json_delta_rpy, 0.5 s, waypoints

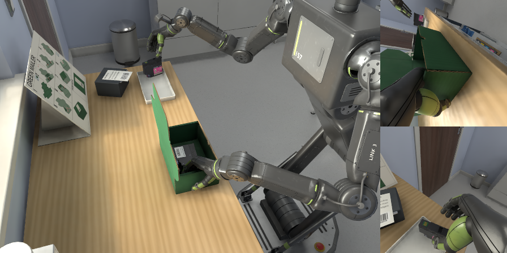R 464 -596 926, 41 14 -90, 29 -96 -1, 51, tips 15 14 124, 21 80 125, 4 79 126, -12 80 122, -27 82 109. L 493 104 824, 56 -1 -83, 1 100 -1, 5, tips 14 -38 124, 21 -58 124, 4 -58 125, -12 -57 122, -28 -58 109. Base. Camera 684 717 1641, -21 -72 -66, -96 29 -1

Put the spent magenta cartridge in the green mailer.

{"right": {"position": {"x": 6.5, "y": 2.2, "z": -40.1}, "rotation": {"roll": 0.0, "pitch": 0.1, "yaw": 0.0}, "grip": 0.39, "thumb": {"thumb_x": 0.6, "thumb_y": 8.9, "thumb_z": -0.5}, "index": {"index_x": 0.0, "index_y": -7.7, "index_z": -0.5}, "middle": {"middle_x": 0.0, "middle_y": -6.7, "middle_z": 0.0}, "ring": {"ring_x": 0.0, "ring_y": -6.7, "ring_z": 0.0}, "little": {"little_x": 0.1, "little_y": -7.4, "little_z": 0.0}}, "left": {"position": {"x": -0.5, "y": 0.7, "z": -6.7}, "rotation": {"roll": 0.4, "pitch": -1.1, "yaw": -0.5}, "grip": 0.00, "thumb": {"thumb_x": 1.6, "thumb_y": -17.1, "thumb_z": -7.1}, "index": {"index_x": -0.2, "index_y": 4.5, "index_z": -1.6}, "middle": {"middle_x": 0.2, "middle_y": 4.0, "middle_z": -2.0}, "ring": {"ring_x": -0.2, "ring_y": 2.8, "ring_z": -1.4}, "little": {"little_x": 0.0, "little_y": 1.3, "little_z": -0.2}}, "base": {"forward": -0.1, "left": 0.1, "turn_left": 0.0}}
